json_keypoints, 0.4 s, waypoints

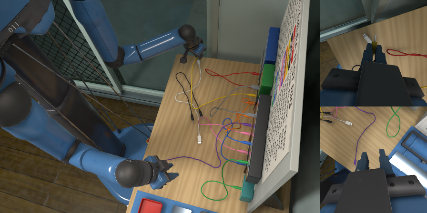R 427 -184 244, 34 34 -88, 72 -70 0, 28. L 377 439 88, 14 27 -95, 89 -46 0, 10. Base. Camera 599 -380 1156, -27 41 -87, 95 28 -16
{"right": {"points": [386.2, -225.5, 349.4, 409.8, -167.7, 244.2, 443.9, -201.0, 244.3]}, "left": {"points": [360.3, 407.0, 202.1, 390.2, 432.5, 87.7, 363.4, 446.3, 87.8]}, "base": [0.0, 0.0, 0.000]}

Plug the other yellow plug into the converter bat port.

{"right": {"points": [386.8, -225.2, 349.3, 410.3, -167.4, 244.1, 444.4, -200.7, 244.2]}, "left": {"points": [428.5, 415.0, 244.6, 467.1, 425.7, 131.1, 457.3, 443.1, 131.1]}, "base": [0.2, 0.0, 0.000]}
